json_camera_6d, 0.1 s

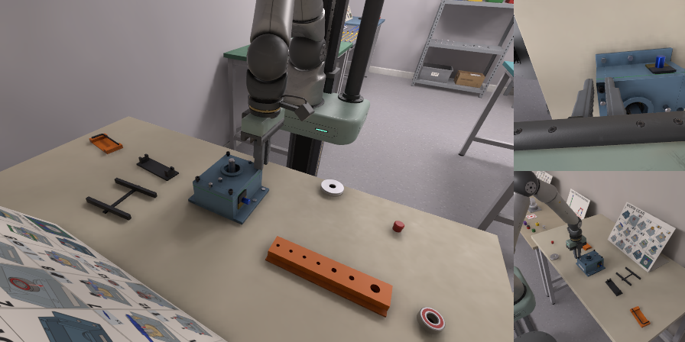R 10 -22 611, -4 81 58, -47 50 -73, 14. Base. Camera 421, 4 -81 -59
{"arm": {"position": [0.010, -0.022, 0.611], "rotation": [0.882, 0.305, -0.360, -0.470, 0.496, -0.730], "gripper": 0.014}, "base": [0.000, 0.000, 0.000]}

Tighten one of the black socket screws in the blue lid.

{"arm": {"position": [0.002, -0.027, 0.618], "rotation": [0.880, 0.308, -0.361, -0.472, 0.500, -0.726], "gripper": 0.014}, "base": [0.000, 0.000, 0.000]}
